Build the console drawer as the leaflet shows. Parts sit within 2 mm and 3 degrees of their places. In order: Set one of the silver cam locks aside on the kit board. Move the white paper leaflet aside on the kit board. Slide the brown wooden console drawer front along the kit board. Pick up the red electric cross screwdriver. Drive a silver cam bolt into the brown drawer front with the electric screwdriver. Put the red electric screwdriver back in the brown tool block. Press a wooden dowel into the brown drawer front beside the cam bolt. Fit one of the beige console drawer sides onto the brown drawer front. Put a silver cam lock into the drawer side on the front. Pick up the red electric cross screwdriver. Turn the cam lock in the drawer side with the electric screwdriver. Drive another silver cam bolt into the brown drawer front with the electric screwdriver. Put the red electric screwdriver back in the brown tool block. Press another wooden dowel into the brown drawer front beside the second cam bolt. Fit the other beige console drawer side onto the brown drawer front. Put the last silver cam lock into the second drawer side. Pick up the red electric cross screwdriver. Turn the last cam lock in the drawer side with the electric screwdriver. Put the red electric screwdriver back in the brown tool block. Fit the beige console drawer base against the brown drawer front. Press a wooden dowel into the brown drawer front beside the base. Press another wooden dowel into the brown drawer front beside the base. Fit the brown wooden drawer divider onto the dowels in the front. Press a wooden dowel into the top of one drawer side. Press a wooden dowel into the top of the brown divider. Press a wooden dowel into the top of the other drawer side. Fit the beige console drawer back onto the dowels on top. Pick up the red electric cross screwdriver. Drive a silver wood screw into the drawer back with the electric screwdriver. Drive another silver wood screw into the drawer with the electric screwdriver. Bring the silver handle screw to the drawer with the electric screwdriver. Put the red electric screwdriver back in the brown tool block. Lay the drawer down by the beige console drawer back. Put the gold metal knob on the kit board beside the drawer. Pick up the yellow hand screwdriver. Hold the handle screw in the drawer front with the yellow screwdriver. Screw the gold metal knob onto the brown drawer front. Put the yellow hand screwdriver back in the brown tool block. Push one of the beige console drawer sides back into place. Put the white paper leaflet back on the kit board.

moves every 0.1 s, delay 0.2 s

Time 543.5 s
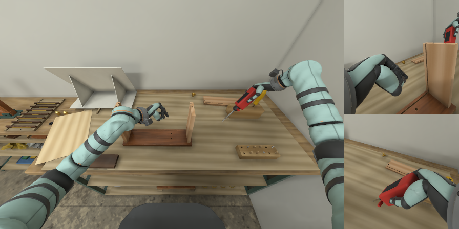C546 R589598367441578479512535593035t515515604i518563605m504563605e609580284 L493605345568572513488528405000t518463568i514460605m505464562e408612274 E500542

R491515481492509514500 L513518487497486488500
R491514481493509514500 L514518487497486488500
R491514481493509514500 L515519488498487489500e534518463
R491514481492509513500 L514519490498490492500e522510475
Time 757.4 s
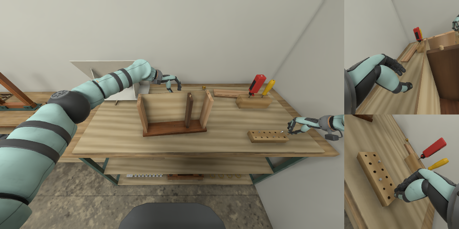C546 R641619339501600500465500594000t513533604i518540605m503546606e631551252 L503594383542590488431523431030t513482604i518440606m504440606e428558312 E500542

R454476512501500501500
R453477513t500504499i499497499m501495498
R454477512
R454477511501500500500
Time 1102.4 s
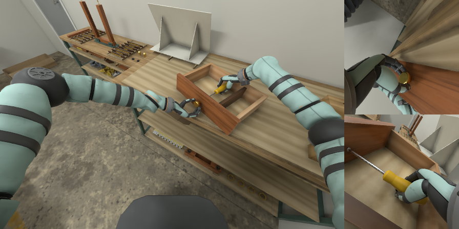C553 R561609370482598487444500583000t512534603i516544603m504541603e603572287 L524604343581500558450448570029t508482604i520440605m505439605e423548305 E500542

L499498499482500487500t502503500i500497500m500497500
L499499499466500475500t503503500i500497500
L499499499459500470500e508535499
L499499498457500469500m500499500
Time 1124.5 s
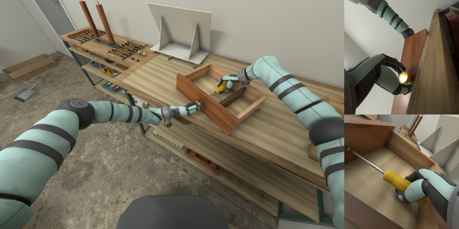C553 R561609370482597487444500583000t512535602i517544604m504541603e603572287 L524604343582501558463578551039t512487604i520435606m505435605e429575302 E500542

L499498499458499468500
L499498499458499469500
L498498498457499469500e506518491
L499499498457500469500
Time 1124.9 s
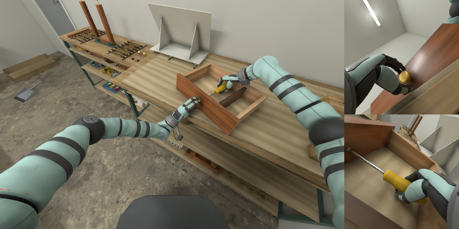C553 R561609370482597487444500583000t512535602i517544604m504541603e603572287 L524603343582500558501600498039t512487604i520435606m505435605e432584298 E500542

L499498499458499469500
L499498499458499469500e502508495
L499499498458500469500t500495500i500506499m500505500
L499498498458500470500m500510500
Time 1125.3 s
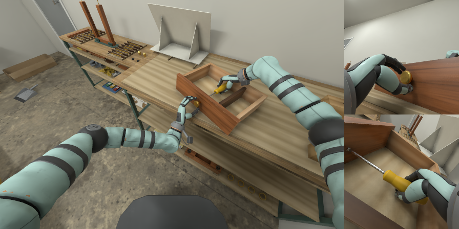C553 R561609370482597487444500583000t512535602i517544604m504541603e603572287 L524603344581500558547560435039t512487604i520435606m505435605e433592294 E500542

L499498498464500475500t500495500i500506500m500505500e499500500
Rt503512496 L499498498475500482500t500496500i500504500m500505500
L499498499486500490500t500496500i500504500m500503500
Lt501497500i500501500m500502500
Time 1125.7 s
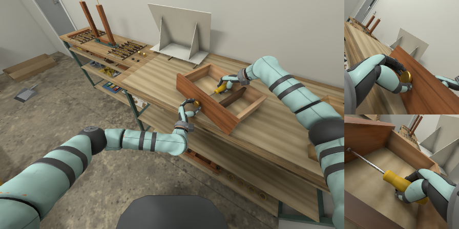C553 R561609370482597487444500583000t512535602i517544604m504541603e603572287 L524603343581500558558503419028t512482604i520441605m505442605e432593293 E500542

Lt501490498i499504499m500505498
Lt502483495i499507498m500508497
Lt502482495i499508498m500508497
Lt502481495i499510498m500509497
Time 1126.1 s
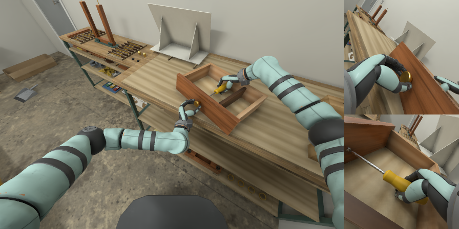C553 R561609370482597487444500583000t512534603i517544604m504541603e602572287 L524604343581500558558493419024t512480604i520443605m505444605e432593293 E500542

hold
L498498500
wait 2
L499498500519499513500
L499498500538499527500e506498502
L499498500544500532500
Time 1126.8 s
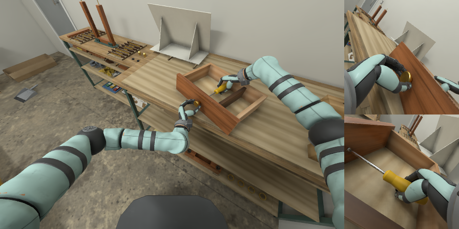C553 R561609370482597487444500583000t512534603i517544604m504541603e602572287 L524603344581500558558498419024t512481604i520444605m505445605e431593294 E500542

L499498499544501532500
L499498499545500532500e502492505
L499499499545500532500
L499499499545501532500
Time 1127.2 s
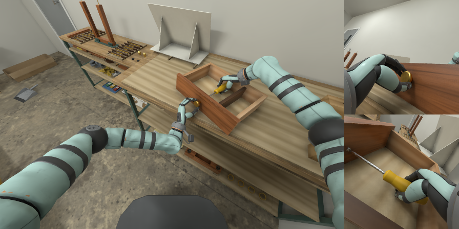C553 R561609370482597487444500583000t512534603i517544604m504541603e603572287 L524603344581500559537578449024t513481604i520444605m506445605e433591295 E500542

L499499499545501533500e500482510
L499500499545500533500
L500500499545500533500e498475512
L499500499545500532500
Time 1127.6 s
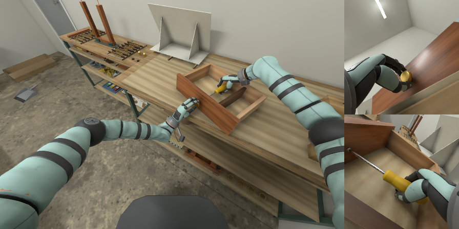C553 R561609370482597487444500583000t512534603i517544604m504541603e603572287 L524603344581500558497600504023t513480604i520443606m506444605e432586298 E500542

L499500499545500533500
L499500499545500533500e495461512
L499500499545500533500
L499500500545500533500
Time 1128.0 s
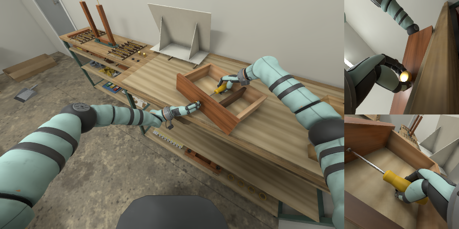C553 R561609370482597487444500583000t512534603i517544604m504541603e603572287 L524603344581500559455563563024t512479604i520442606m505443605e429574302 E500542

L499500500545500533500
L498500500544500533500e499457503
L498500500541500531500
L498500500526500520500
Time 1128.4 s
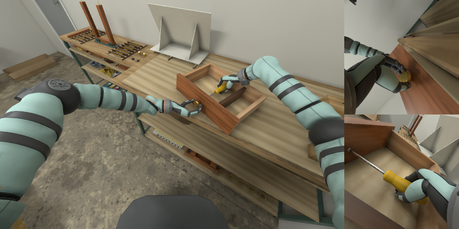C553 R561609370482597487444500583000t512534603i517544604m504541603e603572287 L525603344581499558442485580023t511479604i520442606m505443605e426556306 E500542

L498500500509500508500t505483495i499511497m499511496
hold
hold
L499498499500500500500
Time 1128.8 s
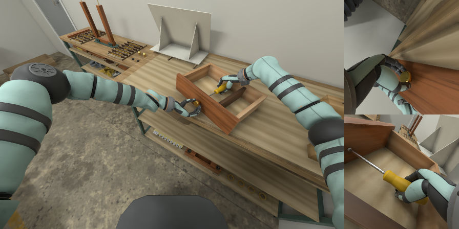C553 R561609370482597487444500583000t512534603i517544604m504541603e602572287 L524603344581501558450449570023t511479604i520442606m505443605e425546306 E500542

hold
hold
hold
L499498499
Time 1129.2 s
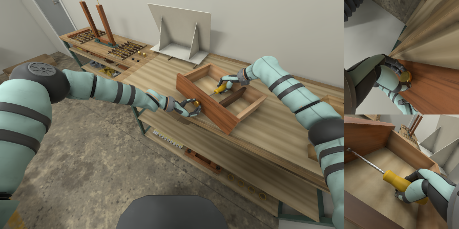C553 R561609370482597487444500583000t512534603i517544604m504541603e602572287 L525603343582501558451449570023t512479604i520442606m504444605e425545306 E500542

hold
hold
hold
Lt503483495m500509497
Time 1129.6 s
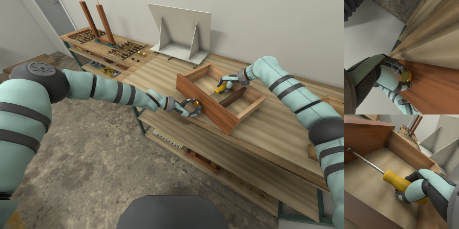C553 R561609370482597487444500583000t512534603i517544604m504541603e603572287 L525603343582501558451449570023t513479604i521442606m505444605e425545306 E500542

Lt501492499i499505499m500504499
Lt499500500i500499500m500499500
Lt500501500
L499499499t500502500i500499500m500499500
Lt500502500i500499500m500499500
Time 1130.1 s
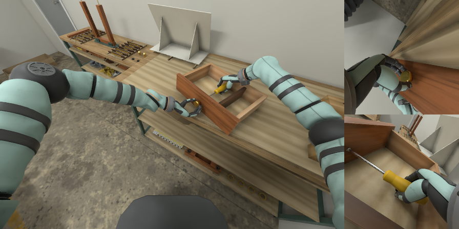C553 R561609370482597487444500583000t512534603i517544604m504541603e603572287 L525603343582501558451449570026t513480605i521441606m505443606e425545306 E500542

Lt500503500i500497500m500497500
Lt500504500i500496500m500496500
Lt500502500
Li500499500
Lt500499500i500501500
L498499499489500492500t500502500i499498500m501497500
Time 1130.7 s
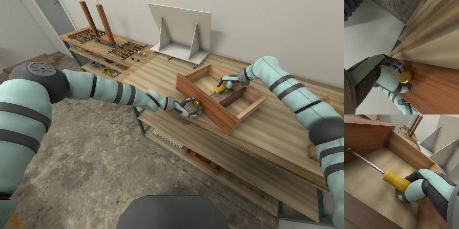C553 R561609370482597487444500583000t512534603i517544604m504541603e603572287 L525603343581501558451449570034t512484605i521436606m505438606e425545306 E500542

L498500500472499479500
L498501500461499471500
L498500500458500469500e508540498
L498499499458500469500
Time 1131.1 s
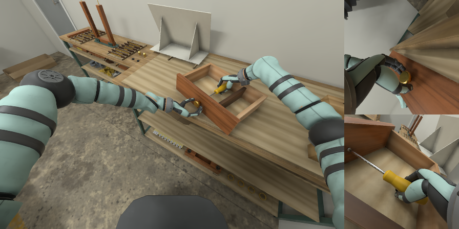C553 R561609370482597487444500583000t512534603i517544604m504541603e603572287 L524603344581501559442491581038t512486605i520435606m505435606e426554306 E500542

L499498498457500469500
L499498498457500468500e511541491
L498498499458499468500
L498498499458499469500
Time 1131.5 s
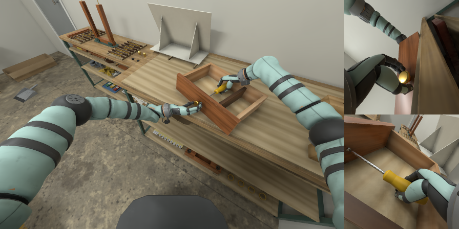C553 R561609370482598487444500583000t512534603i517544604m504541603e603572287 L525603344582501558456565561039t512486605i520435606m506435606e429571303 E500542

L499498498458499469500e509531488
L499499498458499469500
L499498498457499468500
L499498498457499468500e506518491
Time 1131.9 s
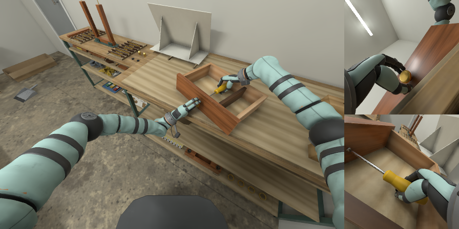C553 R561609370482597487444500583000t512534603i517544604m504541603e603572287 L524603344582501558490599513039t512486605i520434606m506435606e431581299 E500542

L499498498458500469500
L499498499458500469500
L499498499458499469500t500499500i500502500m500501500e502507495
L499499498458499470500t500494500i500506500m500506500
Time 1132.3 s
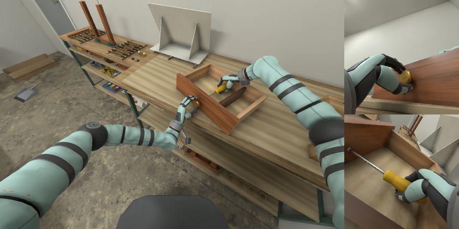C553 R561609370482597487444500583000t512534603i517544604m504541603e603572287 L524603344582500558535580451039t512486605i520434606m506435606e433589295 E500542

L499498498458500470500
L500498498465500475500i500507499m500506499e498500500
L500498499476500483500t501499499i500502499m500501499
L499498499487500491500t501495499i500503499m500502499
